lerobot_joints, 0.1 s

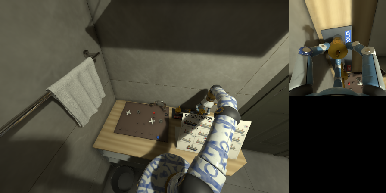R joints 32 73 29 42 -29 70 -154, 654 -243 100, 0 1 -100, -78 62 1, 46, tips 0 -31 146, 28 16 146, -26 15 146. Torso joints 526. Base. Camera 20 165 833, 70 13 -71, 18 -98 0
{"j1.pos": 32.3, "j2.pos": 73.1, "j3.pos": 29.0, "j4.pos": 42.1, "j5.pos": -29.1, "j6.pos": 69.8, "j7.pos": -153.7, "grip.pos": 33, "thumb_x.pos": 0.0, "thumb_y.pos": -31.4, "thumb_z.pos": 146.3, "index_x.pos": 28.2, "index_y.pos": 15.7, "index_z.pos": 146.4, "middle_x.pos": -25.8, "middle_y.pos": 15.3, "middle_z.pos": 146.0, "t1.pos": 526.3, "forward.pos": 0.0, "left.pos": 0.0, "turn_left.pos": 0.0}

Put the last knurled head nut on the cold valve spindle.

{"j1.pos": 32.1, "j2.pos": 74.7, "j3.pos": 28.7, "j4.pos": 41.9, "j5.pos": -29.3, "j6.pos": 68.4, "j7.pos": -153.7, "grip.pos": 22, "thumb_x.pos": 0.0, "thumb_y.pos": -15.3, "thumb_z.pos": 140.3, "index_x.pos": 7.2, "index_y.pos": 3.7, "index_z.pos": 136.8, "middle_x.pos": -7.0, "middle_y.pos": 4.4, "middle_z.pos": 136.7, "t1.pos": 526.4, "forward.pos": 0.0, "left.pos": 0.1, "turn_left.pos": 0.0}
